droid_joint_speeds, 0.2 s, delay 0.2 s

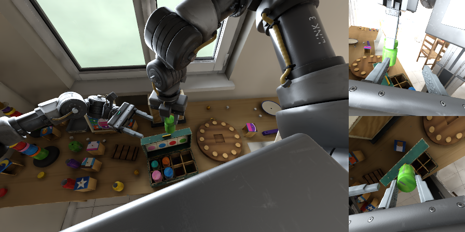R joints 118 14 -104 132 -67 16 -116, 373 -100 335, 0 0 -100, -59 -80 0, 38. L joints 74 29 -92 97 -31 55 -131, 387 -6 314, -65 -75 -14, -75 66 0, 72. Torso joints 801. Base. Head -20 54. Camera 119 -25 727, 55 -20 -81, -34 -94 0

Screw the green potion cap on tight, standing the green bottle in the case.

[0.08, -0.17, 0.14, -0.04, 0.03, 0.08, -0.92, 1.00, 0.00, -0.01, 0.00, -0.01, 0.00, 0.00, 0.00, 0.35, 0.000, 0.000, 0.000, 0.00, 0.00, 0.00]
